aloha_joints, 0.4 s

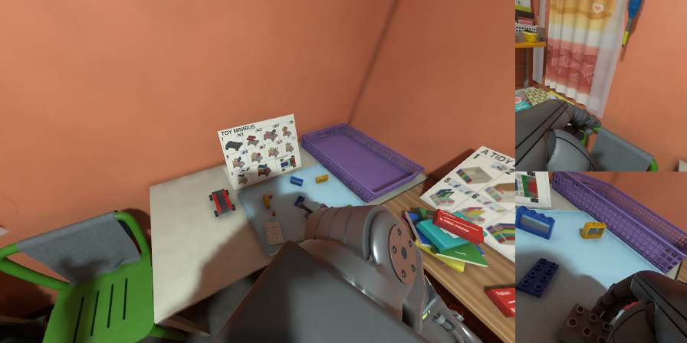R joints -47 12 36 123 -3 -67 87, 177 -519 789, 24 -5 -97, -10 -99 2, 27, tips 13 18 104, 19 58 105, 5 58 105, -8 33 49, -18 34 44. L joints -23 68 56 128 89 -65 68, 426 345 1199, 35 -72 -59, -90 -43 -1, 81, tips 13 10 103, 18 -89 104, 3 -89 105, -11 -90 102, -24 -88 86. Torso joints 753. Base. Head -50 44. Camera 104 -62 1428, 47 -55 -69, -76 -65 0
[-0.396, 1.178, 0.969, 2.236, 1.551, -1.131, 1.184, 1.00, 0.013, 0.010, 0.103, 0.018, -0.089, 0.104, 0.003, -0.089, 0.105, -0.011, -0.090, 0.102, -0.024, -0.088, 0.086, -0.822, 0.216, 0.636, 2.154, -0.047, -1.165, 1.523, 0.34, 0.013, 0.018, 0.104, 0.019, 0.058, 0.105, 0.005, 0.058, 0.105, -0.008, 0.033, 0.049, -0.018, 0.034, 0.044, 0.753, 0.000, 0.000, 0.000, -0.868, 0.761]

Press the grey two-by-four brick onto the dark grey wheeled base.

[-0.396, 1.178, 0.969, 2.236, 1.551, -1.131, 1.184, 1.00, 0.013, 0.010, 0.103, 0.018, -0.089, 0.104, 0.003, -0.089, 0.105, -0.011, -0.090, 0.102, -0.024, -0.088, 0.086, -0.819, 0.241, 0.649, 2.186, -0.019, -1.204, 1.505, 0.15, 0.014, 0.030, 0.101, 0.019, 0.053, 0.104, 0.005, 0.052, 0.103, -0.008, 0.034, 0.047, -0.018, 0.035, 0.042, 0.753, 0.000, 0.000, 0.000, -0.867, 0.761]
